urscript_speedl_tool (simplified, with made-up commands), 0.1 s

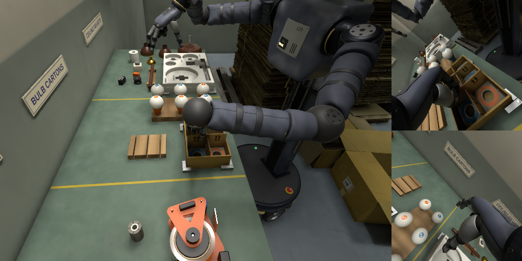R -103 312 826, 0 100 0, -94 0 -35, 96, tips 15 -12 123, 23 106 124, 6 106 125, -10 41 66, -21 39 60. L 40 488 513, 1 100 8, -8 8 -99, 0, tips 15 -39 123, 19 -52 126, 5 -51 124, -13 -47 122, -28 -49 109. Camera 574, 2 67 74, 100 -4 0

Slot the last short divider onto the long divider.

right: speedl(in_tool([0.000, 0.000, 0.000, 0.00, 0.00, 0.00]), a=5)
right: rq_move(0)
right: set_thumb([0.000, 0.000, 0.000])
right: set_index([0.000, 0.000, 0.000])
right: set_middle([0.000, 0.000, 0.000])
right: set_ring([0.000, 0.000, 0.000])
right: set_little([0.000, 0.000, 0.000])
left: speedl(in_tool([-0.002, 0.001, 0.043, -0.07, 0.01, 0.09]), a=5)
left: rq_move(255)
left: set_thumb([0.000, 0.000, 0.000])
left: set_index([0.000, 0.000, 0.000])
left: set_middle([0.000, 0.000, 0.000])
left: set_ring([0.000, 0.000, 0.000])
left: set_little([0.000, 0.000, 0.000])
